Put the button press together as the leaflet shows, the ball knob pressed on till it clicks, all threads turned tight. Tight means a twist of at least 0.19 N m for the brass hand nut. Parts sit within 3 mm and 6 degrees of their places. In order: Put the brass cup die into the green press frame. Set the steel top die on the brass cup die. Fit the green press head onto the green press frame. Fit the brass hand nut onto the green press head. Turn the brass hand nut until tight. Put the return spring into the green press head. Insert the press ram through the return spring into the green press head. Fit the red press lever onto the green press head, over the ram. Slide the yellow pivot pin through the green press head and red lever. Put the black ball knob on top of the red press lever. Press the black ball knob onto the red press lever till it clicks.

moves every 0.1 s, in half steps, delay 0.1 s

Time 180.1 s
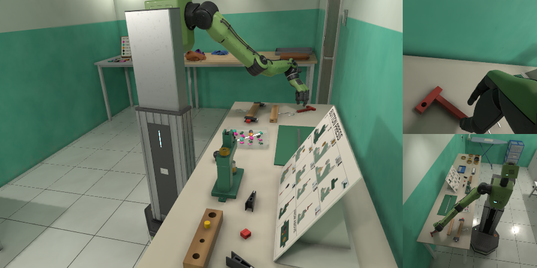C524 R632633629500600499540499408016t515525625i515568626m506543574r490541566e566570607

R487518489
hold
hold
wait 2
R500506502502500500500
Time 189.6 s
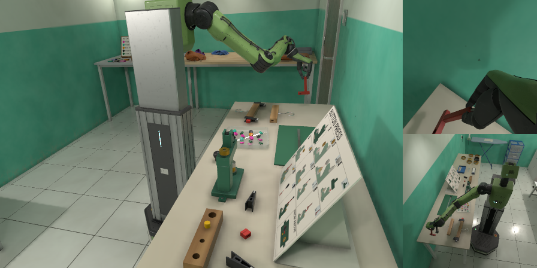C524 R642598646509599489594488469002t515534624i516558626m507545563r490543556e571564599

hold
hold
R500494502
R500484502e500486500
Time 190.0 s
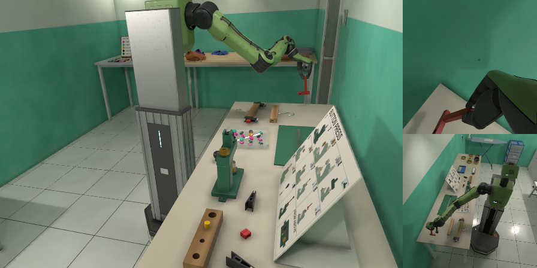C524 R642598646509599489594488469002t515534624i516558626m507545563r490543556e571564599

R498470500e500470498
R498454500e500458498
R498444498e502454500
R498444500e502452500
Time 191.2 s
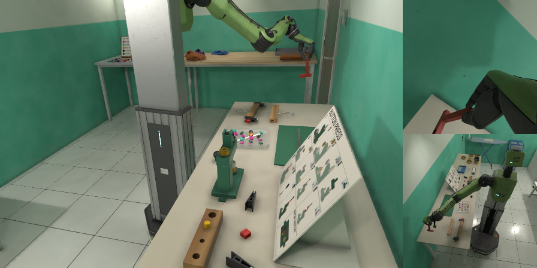C524 R642571646509599489594488469002t515534624i516558626m507545563r490543556e571537599

R498490500
hold
hold
hold
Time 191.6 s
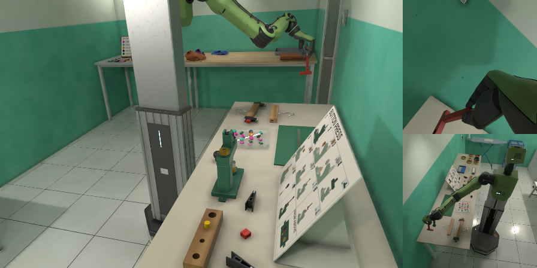C524 R642569646509599489594488469002t515534624i516558626m507545563r490543556e571535599

hold
B497500501
B487500505
B472500512
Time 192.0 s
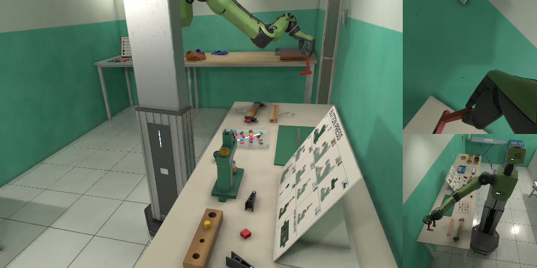C524 R642569646509599489594488469002t515534624i516558626m507545563r490543556e570535598

B457499519
B447499524
Ri503485495 B444499524
B449499522
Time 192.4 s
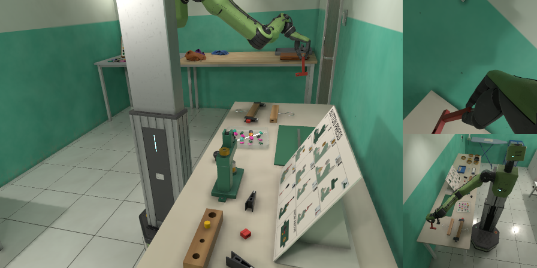C524 R633569641509599489596488473002t515534624i516558626m507545563r490543556e564535590

B460499518
B475500511
B489500506
B494500514
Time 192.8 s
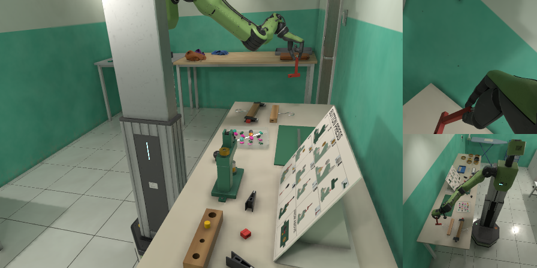C524 R623569633510599490597488478002t514535624i517559626m507545563r490543556e557535579

B490499531
Rt503516495i501484494 B482499550
R494492499 B477498561
R494492497 B475498565
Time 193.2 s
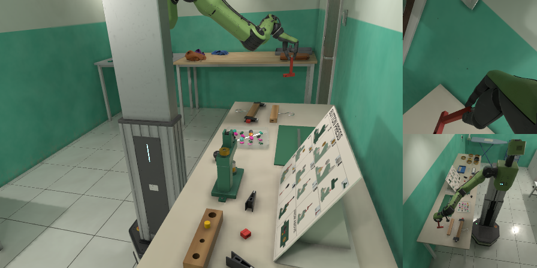C524 R615570647511599491599488488001t515535624i517559626m507545563r490543556e554535587

R496496498 B476498561
R500500502500498500500 B480499551
B486499536
R502500500500500500500 B493500517
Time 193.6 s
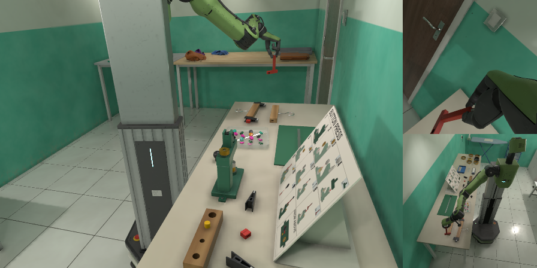C524 R597569665512599493599488506002t515535625i516558626m507545563r490543556e548535595

hold
R502500500
hold
hold
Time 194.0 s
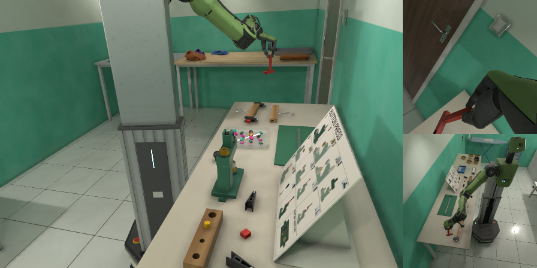C524 R596569666513599493599488507002t515535625i516558626m507545563r490543556e548535595

R498496500
hold
hold
hold
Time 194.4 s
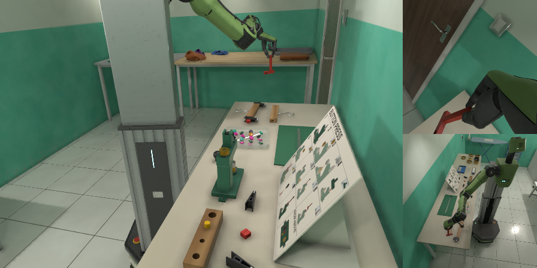C524 R596569666513599493599488507002t515535625i516558626m507545563r490543556e548535595

R500506502502494498500
R500518502502488496500
R506534499501480494500
R512546497503472490500
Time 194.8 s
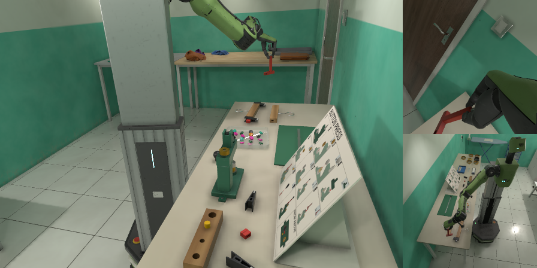C524 R596572667515599495598486513002t515535625i516558626m507545562r490543556e548536592

R519554488503466488500
R526556477503464486500
R537554466501466486500
R542550455499468486500
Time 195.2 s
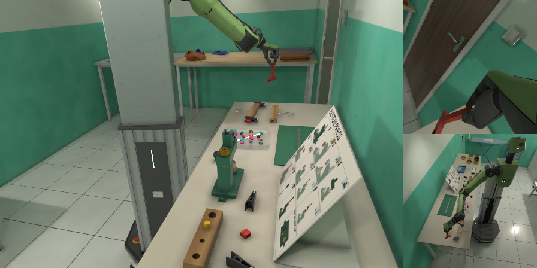C524 R602583664524597501591477535002t515535625i516558626m507545563r490543556e550536580

R549542447495468486500
R552536440493468487500
R555530432491470487500
R557524428491470489500
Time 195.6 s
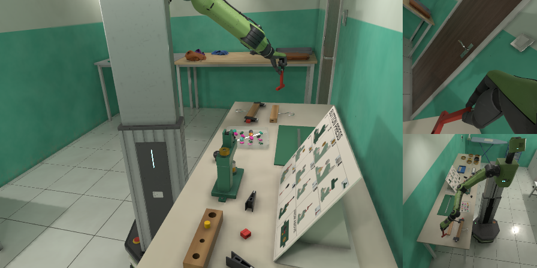C524 R611592654533595503579471554002t515535625i516558626m507545563r490543556e554532571

R554516424489468491500t504516494
R550510424487466491500
R547504425485466493500
R541502425483466496500
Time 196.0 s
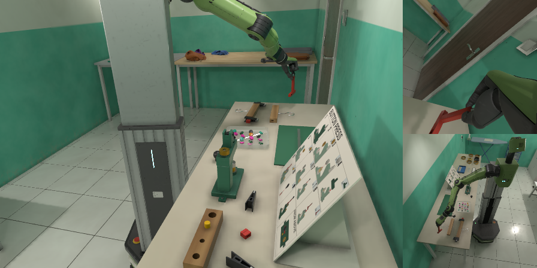C524 R624596636539592503560472575001t517535624i516559626m507545563r490543556e561519560

R529500429484468500500t501515495
R519500432484468502500
R509500435483468506500
R499502434483466508500
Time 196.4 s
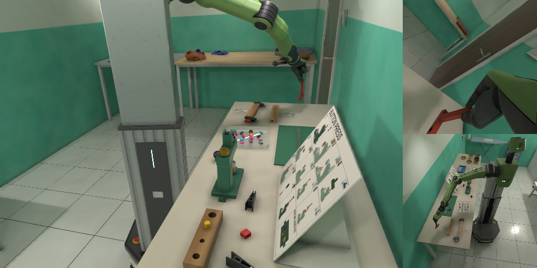C524 R630597622538592501540482590001t517535624i516559626m507545563r490543556e565509557

R485508433483468512500
R475514432483470514500
R461520430484472516500
R450528425486474518500
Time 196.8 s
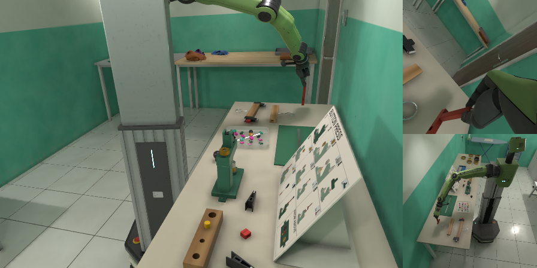C524 R627599608530595498519496598002t517535624i516559626m507545562r490543556e566503555

R447538433491486515500t500515495
R450544447495498511500
R467538469498508504500
R487526489502514498500
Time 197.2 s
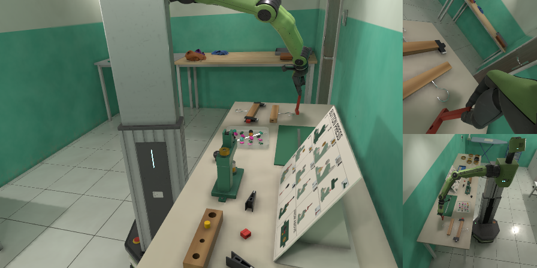C524 R616608595521598494511503599002t517535624i516558626m507545562r490543556e564506550

R498520502504514496500
R498520502503514494500
R498520500503510494500
R498516500504508496500t499515495
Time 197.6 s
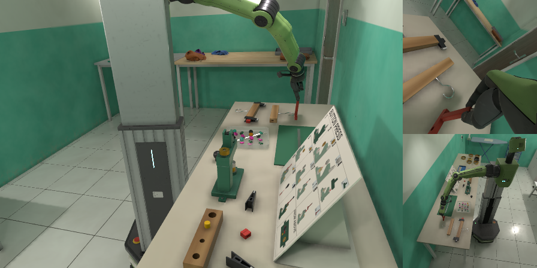C524 R616613594524597494521501598002t517535624i516558626m507545562r490543556e561511547

R500510500
hold
hold
hold
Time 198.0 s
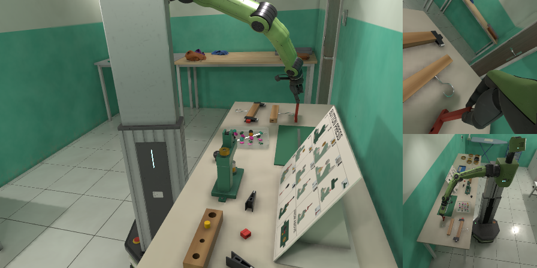C524 R616615594525597495524499597002t515535624i516558626m507545562r490543556e560513547

hold
R498502500498498498500
R498504500
R498506500500500498500
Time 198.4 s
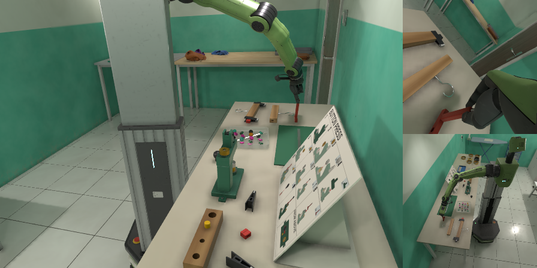C524 R616615594526596495523499597002t515535624i516558626m507545562r490543556e560514547

R500506500500500496500
R498508498
R498506498500498496500
R498506498
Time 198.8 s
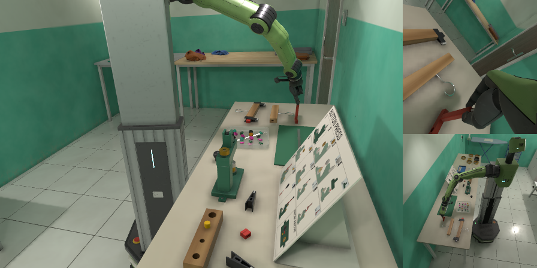C524 R616617594528596494523499597002t515535624i516558626m507545562r490543556e559516547

R498506500500500496500
R498504500
hold
hold
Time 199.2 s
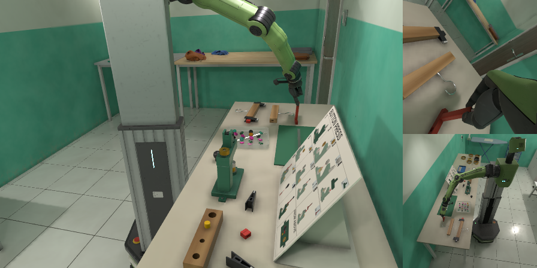C524 R615618594530595494522499597002t515535624i516558626m507545562r490543556e558517547

hold
R500502500t500508498i501492498
Rt501500500i500500501
Rt500499500i500502500
Rt500497500i500503500
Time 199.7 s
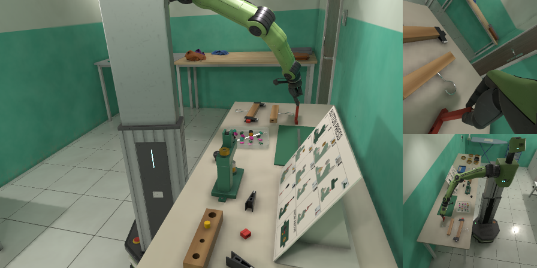C524 R615618594530595494522499597004t515533625i516560627m507545562r490543556e558517547

Rt500497500i500503499
Rt500493499i499508499m500500502r500499502
Rt500490499i499509499m500497504r500499505
Rt500493499i499506499m500500506r500499505
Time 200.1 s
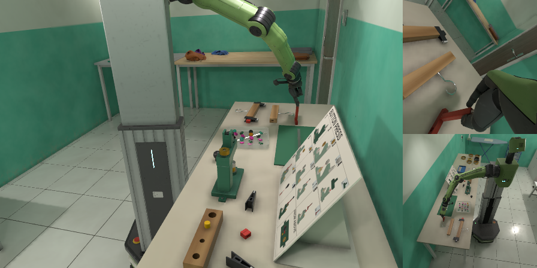C524 R615618594530595494522499597014t515527624i515566626m507544564r490543558e558517547

Rt501498500m500498506r500499505
Rm500501507r500499505
Rr500499504
Rr500499503
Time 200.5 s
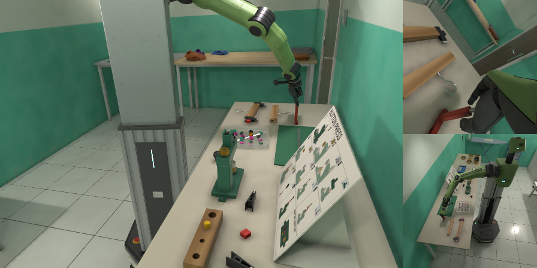C524 R615618594530595494522499597017t515524624i515569625m507543571r490541563e558517547

Rm500500502r500499502
hold
hold
hold
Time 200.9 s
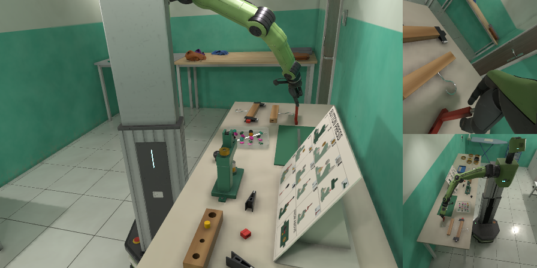C524 R615618594530595494522499597017t515525624i515569625m507543574r490540566e558517547

R496490500498498502500
R492480501496498504500
R488470503493498509500
R486468503489500511500
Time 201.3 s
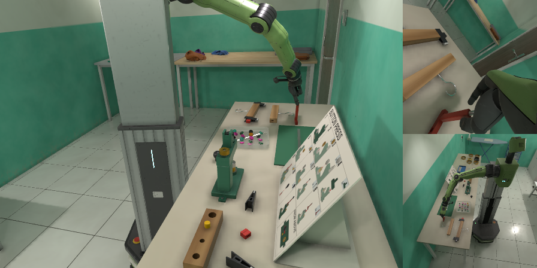C524 R614615594527596492521502598016t515525624i515569625m507543574r490540566e560512547

R488468505487500511500
R489470507487500511500
R488470505489498513500
R488474503492496517500
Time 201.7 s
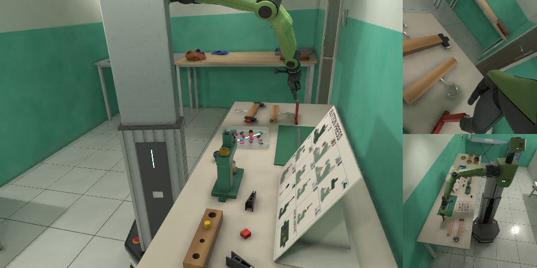C524 R611609595519597484520512597016t515525624i515569625m507543574r490540566e566500553

R482488500500498516500
R472510499507500511500
R455538509514506503500
R438560524517512492500
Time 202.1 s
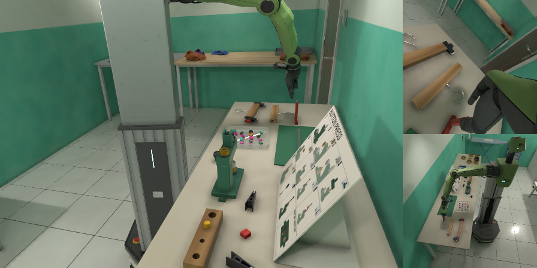C524 R607609595511598486519512598016t515525624i515569625m507543574r490540566e567498553

R432560547517516486500
R436546563512514485500
R449524574506512483500
R464506576500512482500
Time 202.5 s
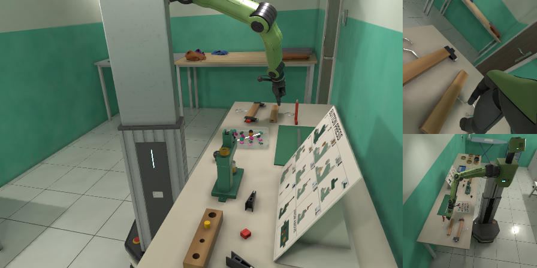C524 R594620606519598494529500596016t515525624i515569625m507543574r490540566e559514545

R485486572496512478500
R507470564494512477500
R533450549489512473500
R556438534487514471500
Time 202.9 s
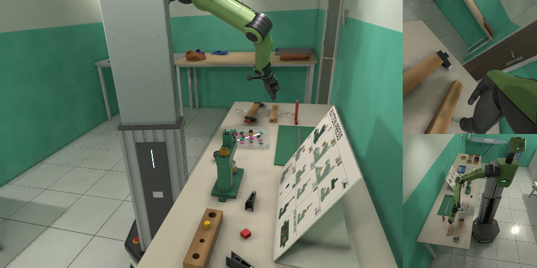C524 R594614621536593487538498592016t515525624i515569625m507543574r490540566e556522549

R572434519487516471500
R581436508489518473500
R586438493489520473500
R585440485489522473500
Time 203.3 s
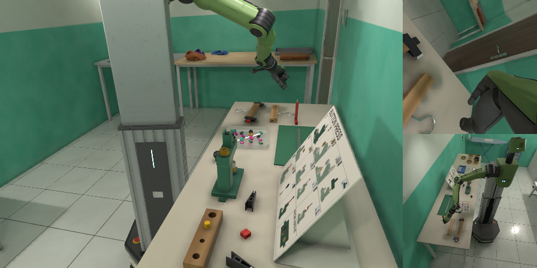C524 R611601622551582474549497587016t515525624i515569625m507543574r490540566e561517555

R584444473489524475500
R583448465490528477500
R576458454490530479500
R567468445490532483500
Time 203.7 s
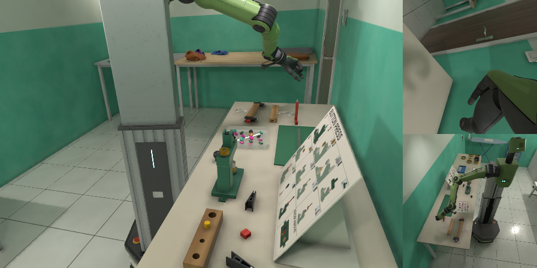C524 R628590614557571458565494576016t515525624i515569625m507543574r490540566e563515558

R552480438491532487500
R540490438491530491500
R525498449493524495500
R512502465496516496500
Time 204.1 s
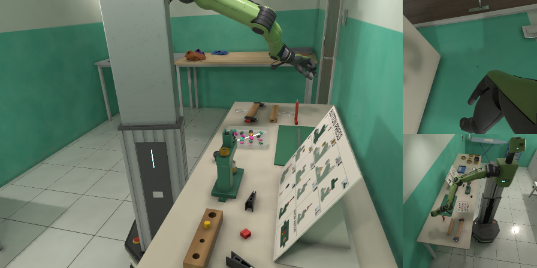C524 R637588601551564442579493561016t515525624i515569625m507543574r490540566e562517560

R504502481498508498500
hold
hold
R498498500
B501500500
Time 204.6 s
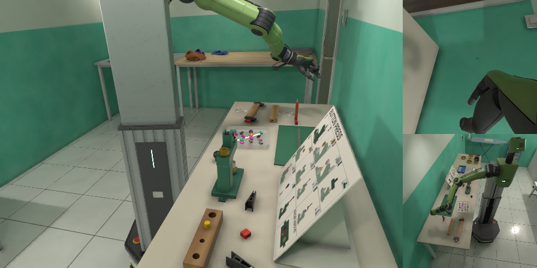C524 R637588599550563440581493559016t515525624i515569625m507543574r490540566e562518560

B508500503
B520500509
B535500516
B548501521
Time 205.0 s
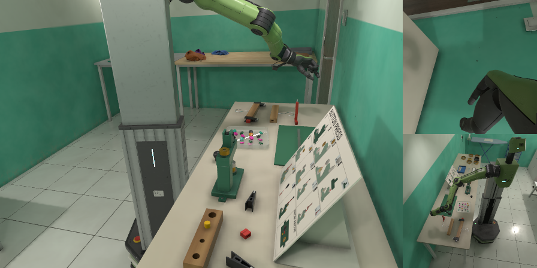C524 R637588606551563441579492560016t515525624i515569625m507543574r490540566e562518570

B557501526
R499500510 B562501527
B562501527
B557501527
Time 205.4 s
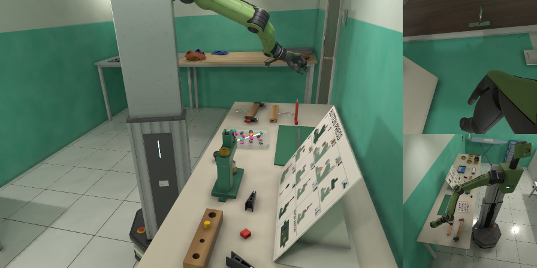C524 R634588646555563445575493566016t515525624i515569625m507543574r490540566e562518605

B549501524
B538501518
R499498494 B525500511
B511500502
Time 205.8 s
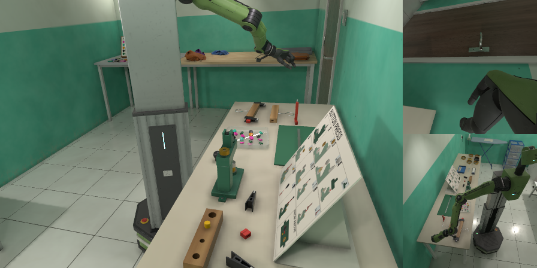C524 R629588678558562448570493571016t515525624i515569625m507543574r490540566e560518628

B507500490
B513500475
R502500496 B524499458
R501502506 B533498444
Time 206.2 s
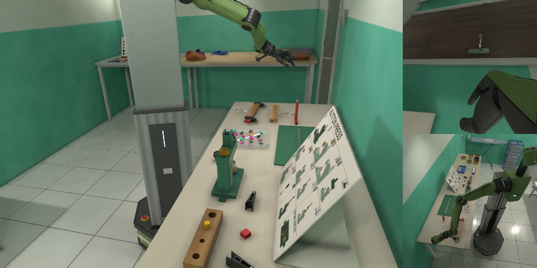C524 R631588675557563447572492568016t515525624i515569625m507543574r490540566e560518627

R501504508 B539498434
R500502502 B542497430
R502500496500502500500 B542497428
B540498432
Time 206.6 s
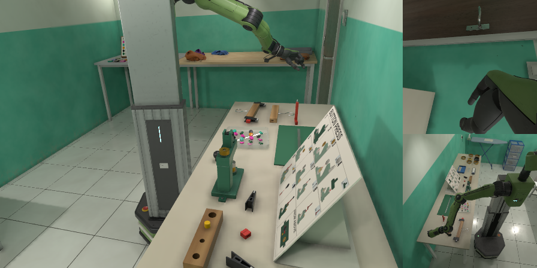C524 R640588653545562436585493552016t515525624i515569625m507543574r490540566e562518619

B535498441
B528499452
R498498502 B519499467
B509500485
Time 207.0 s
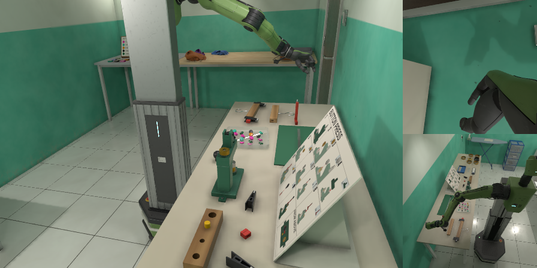C524 R645588634533562429593493537016t515525624i515569625m507543574r490540566e562518614

R496498500
hold
R498498500500498500500
hold
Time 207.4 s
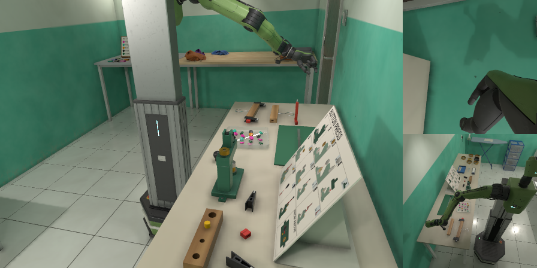C524 R645588632532563429593492536016t515525624i515569625m507543574r490540566e562518614

hold
hold
hold
hold
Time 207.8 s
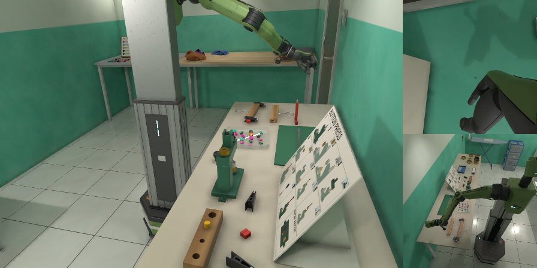C524 R645588632533563429593493537016t515525624i515569625m507543574r490540566e562518614

R498502500
R500514502e500514500
R500532500e500532500
R500548500e500546500
